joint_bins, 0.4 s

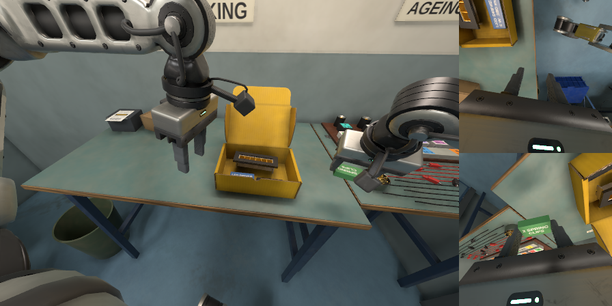R joints 103 40 -95 114 -106 86 -99, 478 -140 123, 45 -6 -89, 11 99 -1, 58. L joints 132 49 -106 126 -61 96 -18, 314 193 187, 1 14 -99, -100 2 0, 46. Torso joints 301. Base. Head 22 38. Camera 120 32 387, 73 29 -62, 37 -93 0

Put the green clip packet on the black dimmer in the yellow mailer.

121 78 135 103 129 113 102 127 128 128 128 128 128 128 128 107 128 128 128 128 128 128
